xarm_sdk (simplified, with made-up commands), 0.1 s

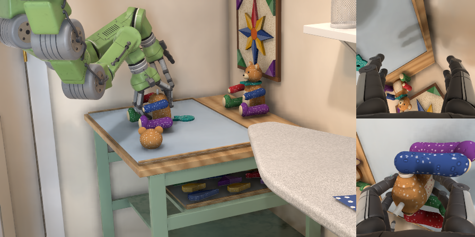R 482 177 74, 37 4 -93, -93 0 -37, 65, tips 19 -39 145, 18 42 147, -18 43 147, -18 -41 147. L 603 400 137, 49 19 -85, 36 84 40, 126, tips 18 74 147, 18 -74 147, -18 -74 147, -18 74 147. Base. Camera -137 -1600 577, 35 90 -28, 93 -37 -4
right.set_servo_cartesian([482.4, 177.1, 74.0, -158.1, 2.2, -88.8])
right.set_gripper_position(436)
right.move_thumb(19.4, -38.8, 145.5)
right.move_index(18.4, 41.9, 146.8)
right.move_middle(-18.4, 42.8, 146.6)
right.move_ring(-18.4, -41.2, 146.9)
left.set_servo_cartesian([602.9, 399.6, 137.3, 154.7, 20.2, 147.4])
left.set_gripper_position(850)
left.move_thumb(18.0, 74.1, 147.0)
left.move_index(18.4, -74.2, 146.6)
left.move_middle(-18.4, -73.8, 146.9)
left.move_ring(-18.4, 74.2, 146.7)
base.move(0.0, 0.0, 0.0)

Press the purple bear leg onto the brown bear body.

right.set_servo_cartesian([482.3, 177.1, 64.1, -158.1, 2.2, -88.8])
right.set_gripper_position(443)
right.move_thumb(19.1, -39.7, 145.5)
right.move_index(18.4, 42.4, 146.6)
right.move_middle(-18.4, 43.4, 146.5)
right.move_ring(-18.4, -42.0, 146.8)
left.set_servo_cartesian([602.8, 399.6, 137.3, 154.7, 20.2, 147.4])
left.move_thumb(18.1, 74.0, 147.1)
left.move_index(18.4, -73.4, 146.7)
left.move_middle(-18.4, -73.3, 147.0)
left.move_ring(-18.4, 74.4, 146.9)
base.move(0.1, 0.0, 0.0)
